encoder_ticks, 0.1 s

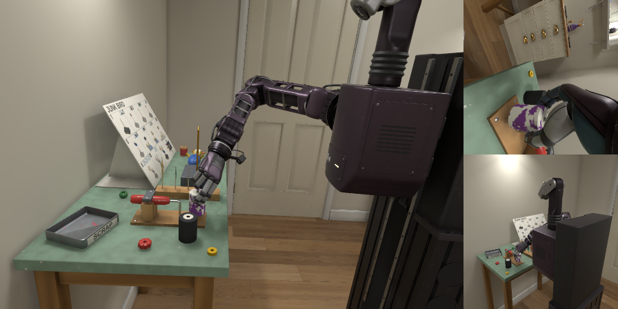R joints 98 49 -120 126 55 -22 -16, 437 -40 76, 55 12 -83, -20 98 0, 43, tips 13 10 105, 20 66 106, 5 65 106, -9 34 56, -18 33 50. Torso joints 604. Base. Camera 338 602 400, 3 -95 -30, -100 -5 7
3166,2611,687,3484,2671,1799,1861,43,13,10,105,20,66,106,5,65,106,-9,34,56,-18,33,50,604,0,0,2048

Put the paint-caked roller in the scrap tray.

3166,2611,687,3484,2672,1799,1861,40,13,14,105,20,67,106,5,66,105,-9,34,56,-18,33,50,604,0,0,2048
